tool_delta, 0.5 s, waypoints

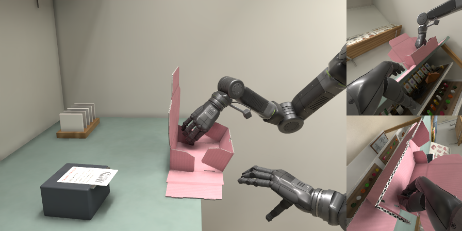R 61 374 1004, -55 77 34, -37 14 -92, 0, tips 15 42 124, 20 54 126, 6 51 124, -12 48 119, -28 51 109. L 208 404 676, -60 66 46, 47 75 -46, 92, tips 15 7 125, 21 -100 125, 4 -100 125, -13 -101 122, -28 -100 105. Base. Camera 1200, 0 28 96, 100 1 0

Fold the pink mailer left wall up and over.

R507500507501502499500t505538477i499476488m500491495r500500499l500500500 L487488511485492481500t500499500m501500500r500500500l500500500 B500500500
